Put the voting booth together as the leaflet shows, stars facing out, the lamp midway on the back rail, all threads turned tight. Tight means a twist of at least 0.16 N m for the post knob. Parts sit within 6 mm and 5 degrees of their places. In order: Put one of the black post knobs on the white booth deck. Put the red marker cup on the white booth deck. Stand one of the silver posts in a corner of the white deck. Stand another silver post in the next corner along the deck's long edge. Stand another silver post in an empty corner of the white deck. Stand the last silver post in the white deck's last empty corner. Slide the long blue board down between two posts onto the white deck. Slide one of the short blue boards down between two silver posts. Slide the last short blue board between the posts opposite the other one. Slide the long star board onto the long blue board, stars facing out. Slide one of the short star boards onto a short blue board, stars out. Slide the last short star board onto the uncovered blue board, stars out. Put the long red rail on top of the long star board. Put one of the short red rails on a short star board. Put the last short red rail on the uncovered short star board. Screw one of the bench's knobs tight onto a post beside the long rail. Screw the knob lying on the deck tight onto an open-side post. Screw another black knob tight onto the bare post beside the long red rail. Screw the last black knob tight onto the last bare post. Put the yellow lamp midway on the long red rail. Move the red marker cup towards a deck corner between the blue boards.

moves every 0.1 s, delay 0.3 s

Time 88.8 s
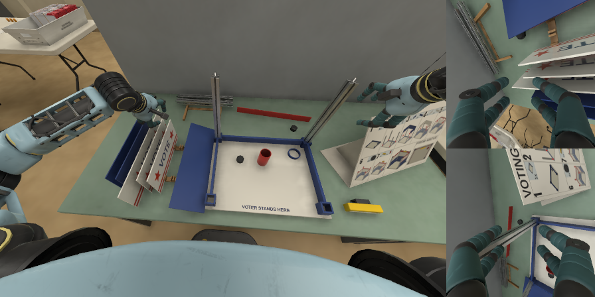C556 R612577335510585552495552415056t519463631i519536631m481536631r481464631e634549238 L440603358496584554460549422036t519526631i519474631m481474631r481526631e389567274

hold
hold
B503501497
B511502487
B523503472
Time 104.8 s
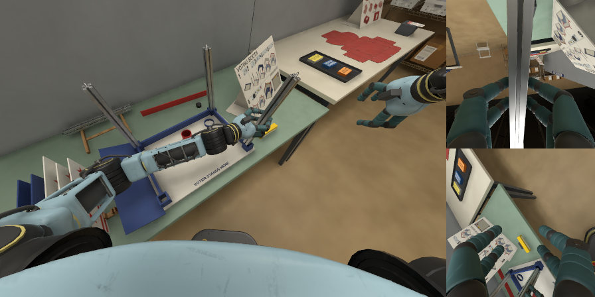C556 R612577335510585552495552415056t519463631i519536631m481536631r481464631e634549238 L542601350578518560442484580019t519514630i519479631m481478630r481513631e428597289

L507500497
L504499498500500499500
L500500499500500498500
L496501499499500497500
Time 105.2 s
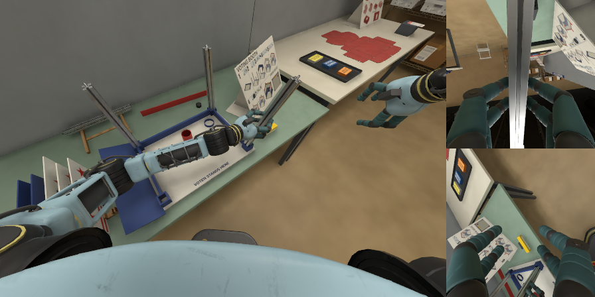C556 R612577335510585552495552415056t519463631i519536631m481536631r481464631e634549238 L544603350578519560442483580019t519514630i519479631m481478630r481513631e429598289

L494502499499500495500
L490502500499500493500
L487502501498500491500
L484502501498500490500
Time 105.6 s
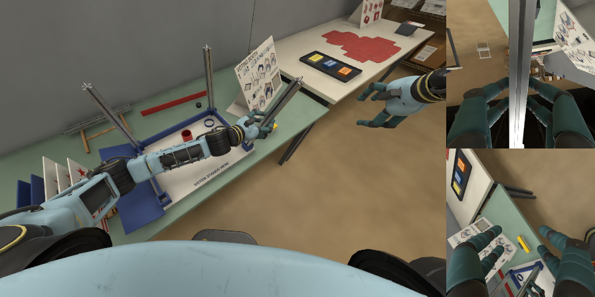C557 R612577335510585552495552415056t519463631i519536631m481536631r481464631e634549238 L545603350578518560442484580019t519515630i519480631m481478630r481513631e430598289

L483501501498500489500
L482501501498499488500
L482502502498499488500
L482504502498499489500
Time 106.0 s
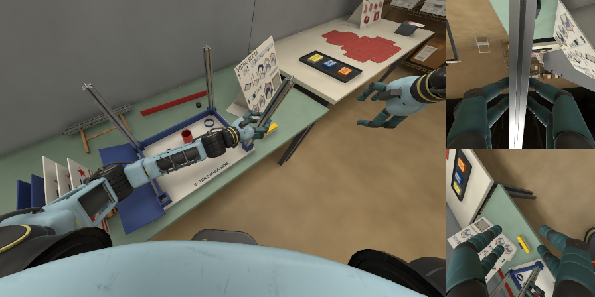C557 R612577335510585552495552415056t519463631i519536631m481536631r481464631e634549238 L542604350579513560441489580019t519515630i519480631m481478630r481513631e428601285

L483505501498500490500
L487505500499500492500
L492506500
L496507499
